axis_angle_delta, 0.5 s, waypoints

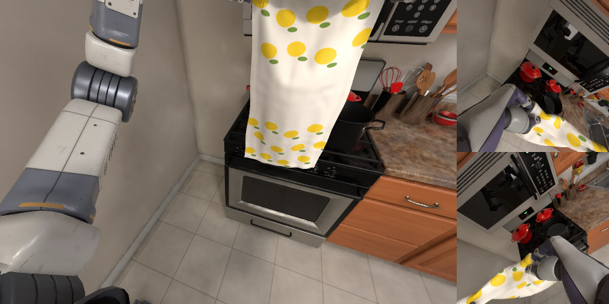R 582 -81 1510, 32 84 -45, 82 -48 -32, 0, tips 16 42 125, 23 54 127, 5 50 126, -12 47 122, -27 49 110. L 584 117 1510, 32 -83 -45, -81 -49 32, 0, tips 15 -37 125, 22 -51 126, 2 -46 125, -12 -47 122, -28 -49 110. Base. Head 19 41. Camera 130 28 1472, 71 25 -65, 33 -94 0

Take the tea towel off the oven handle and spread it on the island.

right position: -0.1 0.0 5.0; thumb: 0.4 3.5 -1.8; index: -0.4 -2.3 -1.0; middle: 0.0 -0.9 -0.5; ring: 0.0 0.0 0.0; little: 0.0 0.1 0.0
left position: 0.0 0.0 5.0; thumb: 0.4 -3.4 -1.7; index: -0.3 2.1 -1.0; middle: 0.2 0.8 -0.5; ring: 0.0 0.0 0.0; little: 0.0 -0.1 0.0
